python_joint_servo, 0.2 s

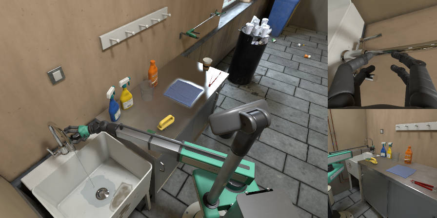R joints -60 164 201 73 -36 -65, 444 977 454, -9 98 -18, 17 19 97, 40, tips 18 -28 146, 18 28 147, -18 28 147, -18 -27 146. Torso joints 717. Camera -379 512 1472, 69 -13 -71, -16 -99 3
arm.servo_j([-1.056, 0.164, 0.201, 1.268, -0.629, -1.136])
arm.gripper.move(0.040)
arm.move_thumb(0.018, -0.028, 0.146)
arm.move_index(0.018, 0.028, 0.147)
arm.move_middle(-0.018, 0.028, 0.147)
arm.move_ring(-0.018, -0.027, 0.146)
torso.move(0.717)

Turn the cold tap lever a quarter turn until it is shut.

arm.servo_j([-1.048, 0.171, 0.208, 1.290, -0.633, -1.165])
arm.move_ring(-0.018, -0.018, 0.145)
